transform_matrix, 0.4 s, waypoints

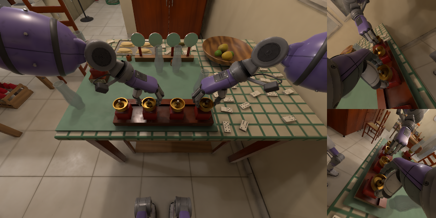R 451 -163 118, 0 0 -100, 7 100 0, 46, tips 15 15 124, 25 75 125, 7 76 125, -10 43 56. L 454 55 119, 0 1 -100, -13 99 1, 45, tips 15 -16 124, 23 -77 125, 6 -75 125, -10 -42 56. Base. Head 0 56. Camera 174 0 484, 57 0 -82, 0 -100 0
right matrix: -0.998 0.067 -0.003 0.451 0.067 0.998 -0.003 -0.163 0.003 -0.004 -1.000 0.118; gripper: 0.046; thumb: 0.015 0.015 0.124; index: 0.025 0.075 0.125; middle: 0.007 0.076 0.125; ring: -0.010 0.043 0.056
left matrix: -0.992 -0.126 0.003 0.454 -0.126 0.992 0.006 0.055 -0.003 0.005 -1.000 0.119; gripper: 0.045; thumb: 0.015 -0.016 0.124; index: 0.023 -0.077 0.125; middle: 0.006 -0.075 0.125; ring: -0.010 -0.042 0.056
base: 0.000 0.000 0.000
head: -0.001 0.970

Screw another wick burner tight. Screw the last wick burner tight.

right matrix: -0.770 0.637 -0.011 0.451 0.637 0.770 0.005 -0.164 0.011 -0.003 -1.000 0.117; gripper: 0.031; thumb: 0.018 0.050 0.114; index: 0.022 0.058 0.121; middle: 0.006 0.058 0.120
left matrix: -0.873 0.487 0.004 0.453 0.487 0.873 0.000 0.054 -0.004 0.002 -1.000 0.119; gripper: 0.031; thumb: 0.017 -0.050 0.114; index: 0.022 -0.058 0.122; middle: 0.006 -0.058 0.120; ring: -0.010 -0.043 0.055
head: -0.002 0.968
